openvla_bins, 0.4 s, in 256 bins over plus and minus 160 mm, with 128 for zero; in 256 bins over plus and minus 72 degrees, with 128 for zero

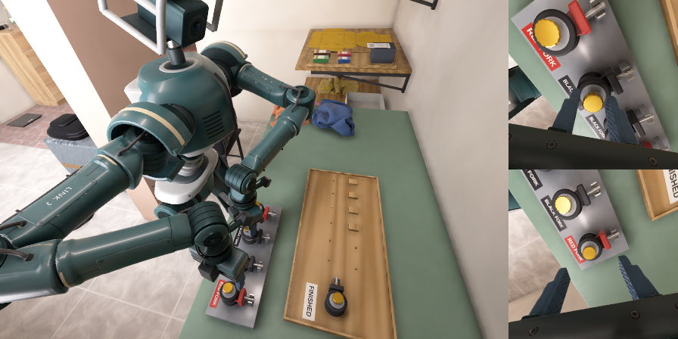R -64 244 554, 7 73 68, 87 28 -40, 66. L -17 174 729, 7 73 68, 53 55 -64, 35. Base. Camera 703, -7 -73 -68

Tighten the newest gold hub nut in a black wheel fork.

129 117 117 128 128 128 154 128 128 128 122 70 73 80 128 128 128
